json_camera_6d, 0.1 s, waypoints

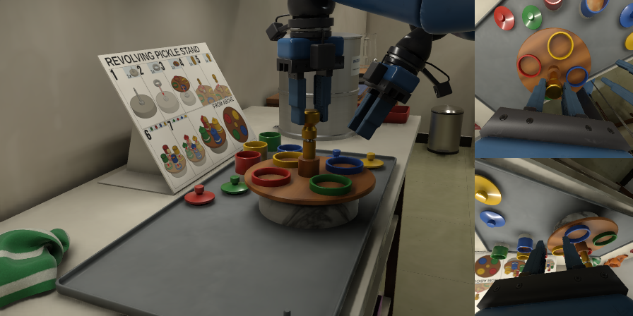R 229 -56 812, -49 84 22, 8 30 -95, 35. L 118 -71 717, 4 95 30, 92 -15 35, 33. Base. Camera 324, -3 -95 -30
{"right": {"position": [0.229, -0.056, 0.812], "rotation": [0.866, 0.450, 0.218, 0.084, 0.298, -0.951], "gripper": 0.035}, "left": {"position": [0.118, -0.071, 0.717], "rotation": [-0.382, -0.265, 0.885, 0.923, -0.147, 0.355], "gripper": 0.033}, "base": [0.000, 0.000, 0.000]}

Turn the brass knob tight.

{"right": {"position": [0.229, -0.056, 0.812], "rotation": [0.867, 0.449, 0.216, 0.083, 0.297, -0.951], "gripper": 0.035}, "left": {"position": [0.118, -0.070, 0.716], "rotation": [-0.071, -0.296, 0.953, 0.997, -0.054, 0.057], "gripper": 0.023}, "base": [0.000, 0.000, -0.001]}
